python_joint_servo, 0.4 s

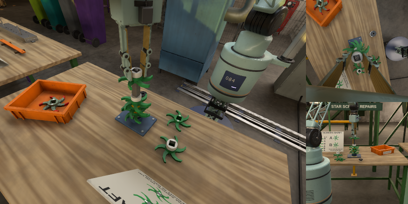R joints 25 35 98 0 46 -91, 742 -326 1052, 0 0 -100, -92 40 0, 46. Torso joints 151. Base. Camera 1098 -48 1320, -65 -36 -68, -54 84 8
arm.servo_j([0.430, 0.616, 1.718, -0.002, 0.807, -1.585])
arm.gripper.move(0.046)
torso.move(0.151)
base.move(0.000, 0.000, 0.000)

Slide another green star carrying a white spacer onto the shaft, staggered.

arm.servo_j([0.430, 0.657, 1.746, -0.002, 0.736, -1.585])
arm.gripper.move(0.027)
